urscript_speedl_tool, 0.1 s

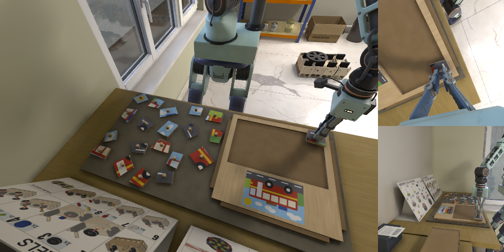R 405 510 346, 0 100 0, 51 0 86, 11. Base. Camera 576, -6 78 62, 100 7 0

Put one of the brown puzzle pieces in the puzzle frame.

speedl(in_tool([0.008, -0.017, 0.025, 0.00, 0.00, 0.00]), a=5)
rq_move(254)
set_base([0.000, 0.000, 0.00])
